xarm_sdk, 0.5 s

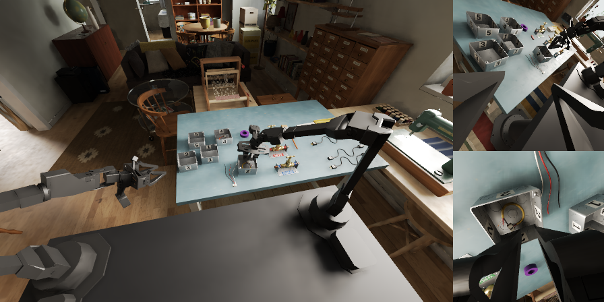R 393 -224 100, 31 19 -93, 13 96 23, 19. L 293 169 215, 39 -77 -50, -76 -58 29, 66. Camera -128 -16 727, 67 -13 -73, -19 -98 0
right.set_servo_cartesian([393.1, -223.8, 100.1, 165.9, 15.7, 168.4])
right.set_gripper_position(249)
left.set_servo_cartesian([292.9, 168.8, 215.5, 150.5, -54.6, -28.1])
left.set_gripper_position(850)

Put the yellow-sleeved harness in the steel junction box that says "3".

right.set_servo_cartesian([398.8, -221.5, 62.5, 165.2, 12.7, 168.2])
right.set_gripper_position(300)
left.set_servo_cartesian([292.7, 168.9, 215.3, 150.5, -54.6, -28.0])
